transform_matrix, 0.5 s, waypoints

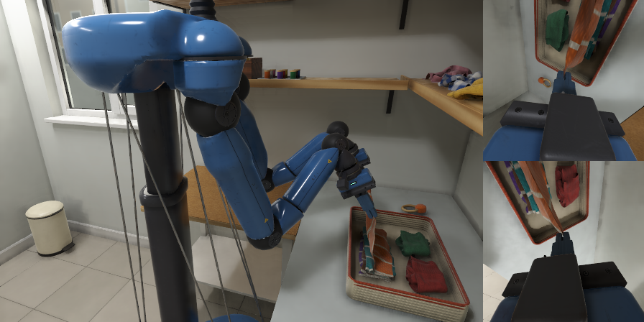R 500 -29 1018, 49 -24 -84, 81 -23 54, 2. L 566 209 1006, 53 -11 -84, -81 23 -54, 3. Base. Camera 180 -796 1460, -7 94 -35, 100 7 -2
right matrix: 0.320 0.809 0.493 0.500 0.944 -0.226 -0.242 -0.029 -0.085 0.542 -0.836 1.018; gripper: 0.002
left matrix: -0.251 -0.812 0.527 0.566 -0.967 0.229 -0.107 0.209 -0.034 -0.537 -0.843 1.006; gripper: 0.003
base: 0.000 0.000 0.000

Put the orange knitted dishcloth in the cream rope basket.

right matrix: 0.308 0.841 0.445 0.488 0.949 -0.239 -0.204 -0.025 -0.065 0.485 -0.872 0.985; gripper: 0.000
left matrix: -0.253 -0.844 0.473 0.554 -0.967 0.235 -0.098 0.215 -0.029 -0.482 -0.876 0.974; gripper: 0.005
